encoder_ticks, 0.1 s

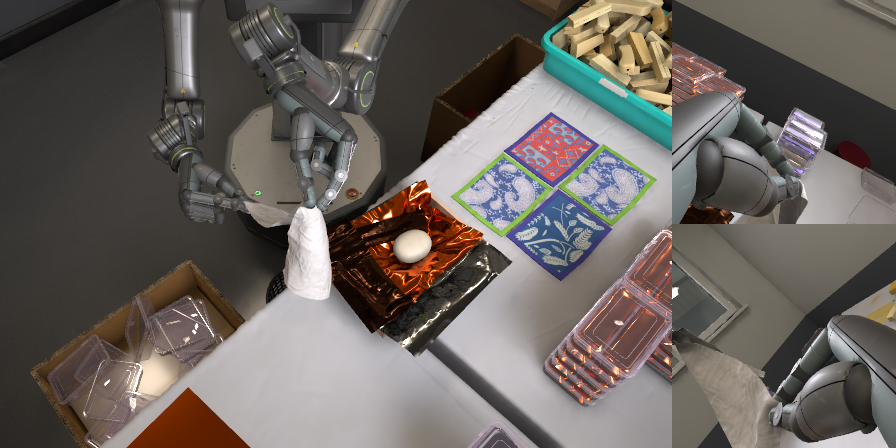R joints 28 6 109 37 -44 63, 742 -83 990, 38 92 -2, 91 -37 15, 0, tips 15 48 149, 20 61 149, 7 54 74, -12 51 67, -26 50 60. L joints 79 -7 74 -40 -104 102, 856 47 1175, 80 -16 -58, -18 -98 2, 0, tips 18 -53 147, 19 -70 149, 8 -53 74, -12 -51 66, -26 -50 60. Torso joints 596. Camera 1337 61 1842, -55 2 -84, 1 100 2
2367,2116,3288,2470,1547,2769,0,15,48,149,20,61,149,7,54,74,-12,51,67,-26,50,60,2950,1963,2888,1588,866,3213,0,18,-53,147,19,-70,149,8,-53,74,-12,-51,66,-26,-50,60,596

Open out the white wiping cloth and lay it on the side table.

2408,2202,3272,2456,1563,2757,0,20,66,143,22,45,144,7,54,74,-12,51,67,-25,49,61,2955,1970,2815,1564,875,3257,0,19,-64,143,21,-58,145,8,-54,75,-12,-51,66,-26,-49,61,596
